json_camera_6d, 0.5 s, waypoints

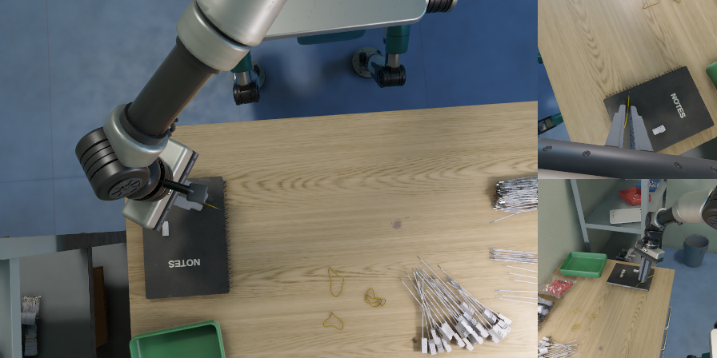R -124 34 886, 24 20 95, -45 89 -7, 10. Camera 918, 0 -8 -100
{"arm": {"position": [-0.124, 0.034, 0.886], "rotation": [0.861, 0.409, -0.301, -0.448, 0.891, -0.072], "gripper": 0.010}}

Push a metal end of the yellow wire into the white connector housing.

{"arm": {"position": [-0.118, 0.038, 0.883], "rotation": [0.667, 0.239, -0.706, -0.408, 0.910, -0.078], "gripper": 0.010}}
